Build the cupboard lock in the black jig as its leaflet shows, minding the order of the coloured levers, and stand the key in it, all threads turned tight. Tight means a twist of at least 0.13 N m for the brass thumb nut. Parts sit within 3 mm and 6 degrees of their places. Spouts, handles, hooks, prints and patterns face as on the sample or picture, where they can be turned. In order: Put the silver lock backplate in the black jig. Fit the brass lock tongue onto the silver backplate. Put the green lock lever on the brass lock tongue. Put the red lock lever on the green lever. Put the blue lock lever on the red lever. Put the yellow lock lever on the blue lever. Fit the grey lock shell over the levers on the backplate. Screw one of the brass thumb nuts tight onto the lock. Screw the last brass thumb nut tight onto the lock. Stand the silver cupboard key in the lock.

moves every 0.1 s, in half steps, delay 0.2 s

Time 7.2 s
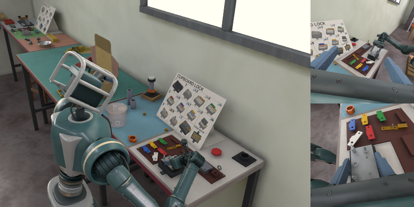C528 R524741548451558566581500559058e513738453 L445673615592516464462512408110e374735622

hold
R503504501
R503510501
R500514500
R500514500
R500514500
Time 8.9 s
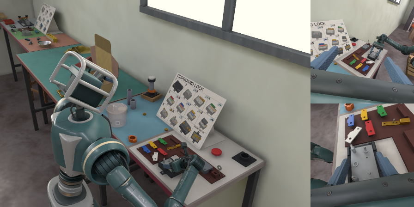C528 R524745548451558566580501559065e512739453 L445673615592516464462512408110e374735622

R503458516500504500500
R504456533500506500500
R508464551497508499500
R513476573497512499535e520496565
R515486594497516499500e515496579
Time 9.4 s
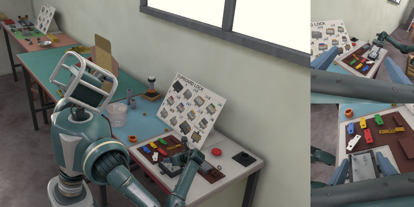C528 R525737551453558567582500557065e515737456 L445673615592516464462512408110e374735622

R518496604497518499500e513492584
R519500607497518497500e509488584
R518508599497518497500
R513516584497516499500
R511528563499512498500
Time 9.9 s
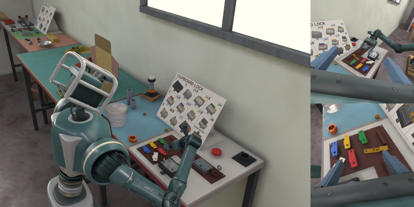C528 R529734576463561570589501546096e520734477 L445673615592516464462512408110e374735623

R509542540499508498500
R504546520
R501536508
R501522502
hold
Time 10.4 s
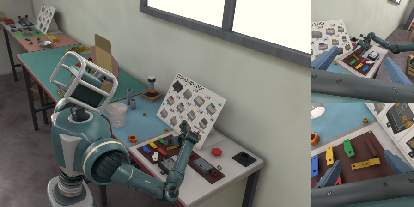C528 R531742591470562572593501537100e518734487 L445673615592516464462512408110e374735623

hold
hold
hold
R497512503500502500500
R497522508
R497528508
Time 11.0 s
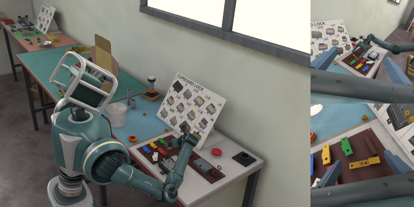C528 R531745591470562573593501537100e517735487 L445673615592516464462512408110e374735623

R500524504
R500516500
R500504500
hold
R500500500500500500479
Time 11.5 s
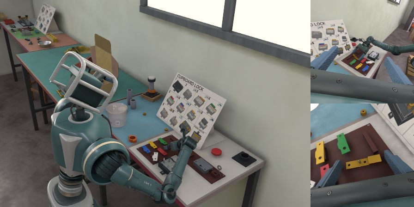C528 R531751592471562573593501537100e516737487 L445673615592516464462512408110e374735623

hold
hold
hold
hold
hold
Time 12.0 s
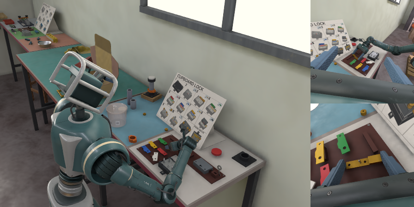C528 R531751592471562573593501537082e516737487 L445673615592516464462512408110e374735623

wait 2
R500488500
R500474500
R501456502497504499500
R502446504492508497500
R501454506485520496500e512480517
R500472511480532494500
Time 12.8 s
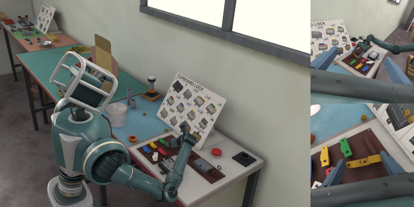C528 R531744592473563572594501535082e517735487 L445673615592516464462512408110e374735623

R500484520481550497500
R503490523487568499500
R503496527493580499500e474512540
R504498529497588499500e474504551
R502500530502590499500e492478552
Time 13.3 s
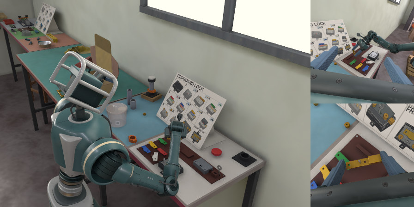C528 R532738597506574567600500491082e518731493 L445673615592516464462512408110e374735623

R505500526505584498500e508456551
R505504522510570493500e511452545
R504510518513552490500e519446533
R503520512514534487500e528440518
R502528505513522485500e528440509
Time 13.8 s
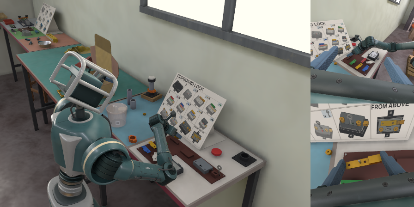C528 R532739604552570549569499428082e517725506 L445673615592516464462512408110e374735622

R500532500509512491500e519462503
R499530498e507484501
R500520500
hold
hold
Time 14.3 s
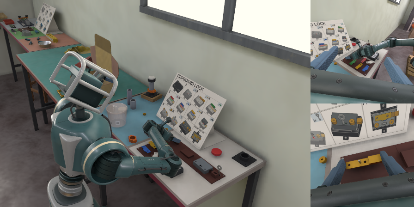C528 R533745605565561545558500418082e522714509 L445673615592516464462512408110e374735623

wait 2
R500502500
R500506500e503490503
R500510500499500498500e506484504
R500508500e505486502
hold
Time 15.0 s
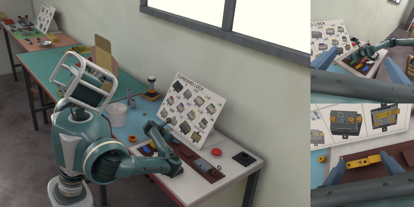C528 R533747605564562545558500418082e522713509 L445673615592516464462512408110e374735622

hold
R500500500498500501500
hold
hold
hold
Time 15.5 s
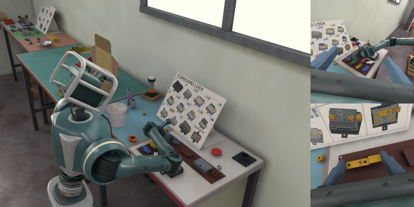C528 R533748605565562545558499418082e523711509 L445673615592516464462512408110e374735623

Le474490496
Le449480490
Le442476487
Le446474487
Le450472487
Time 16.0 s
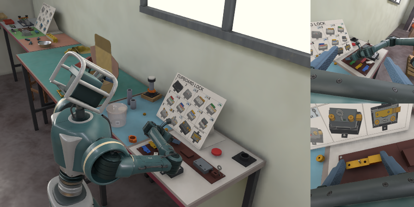C528 R533747605564562545558499418082e523711509 L445673615592516464462512408110e369733622

L500498500e452470486
Le454468485
Le457468486
L502500499e459468486
Le461466487
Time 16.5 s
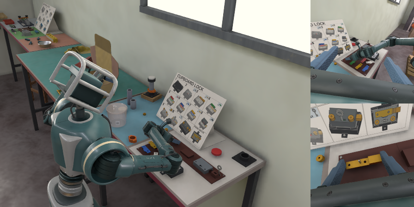C528 R533747605564562545558499418082e523711509 L445673615592516464462512408110e355725618

Le474474490
hold
hold
hold
Le505508502
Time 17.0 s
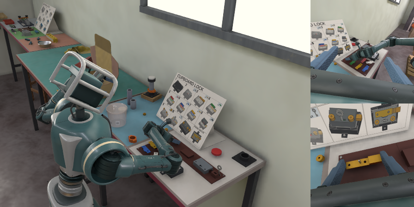C528 R533747605564562545558499418082e523711509 L445673615592516464462512408110e347718615

Le521520508
Le534530511
Le539534513
Le541532514
Le543532514
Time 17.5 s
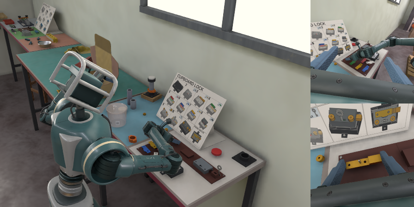C528 R533747605564562545558499418082e523711509 L446673615592516464462512408110e351722617

Le548530514
L498502501e550530513
Le552528514
Le554524513
R500500500500500500510 L503500501500500500460e553520511
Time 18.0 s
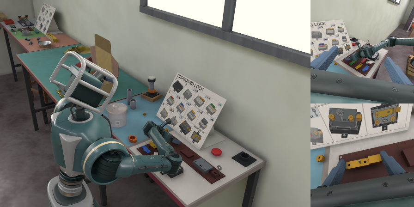C528 R533748605565562545558499418082e523711509 L445673615592516464462512408110e363730620

R500500500500500500507 L508506499501502502460e536512508
L519512498500504504460e513502505
R501490497e508482499 L538524496501506508460
R502474495500498500500e516462497 L560534493504510514460
R504450485497492503500e529434487 L579546491505514517460
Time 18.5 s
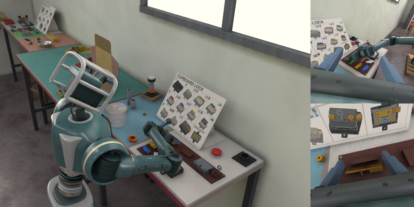C528 R533747605564562545558499418089e523711509 L448675615591518462460511409082e374735623

R506430473495488509500e535430471 L594554489507516521466
R509412461491484510500e538432452 L598558489507518521500
R509404452491482510500 L598558489506518519500e539446548
R513408435492474508500 L599558491506516519500e573474540
R517422416494466507500 L601558490509518520500e601484534
